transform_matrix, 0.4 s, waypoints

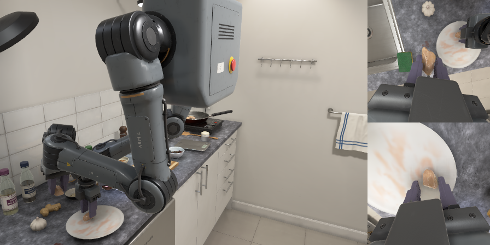R 451 -8 40, 6 -2 -100, 99 -16 6, 40. L 403 162 242, 34 -11 -93, -37 -93 -3, 27. Base. Camera -319 744 708, 41 -87 -28, -90 -43 1
right matrix: 0.157 0.986 0.057 0.451 0.988 -0.156 -0.017 -0.008 -0.008 0.059 -0.998 0.040; gripper: 0.040
left matrix: 0.864 -0.372 0.339 0.403 -0.357 -0.928 -0.109 0.162 0.355 -0.027 -0.935 0.242; gripper: 0.027
base: 0.000 0.000 0.000

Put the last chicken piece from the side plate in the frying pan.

right matrix: 0.159 0.985 0.060 0.452 0.987 -0.159 -0.013 -0.008 -0.003 0.061 -0.998 0.024
left matrix: 0.925 -0.037 0.377 0.416 -0.034 -0.999 -0.012 0.209 0.378 -0.001 -0.926 0.285; gripper: 0.026
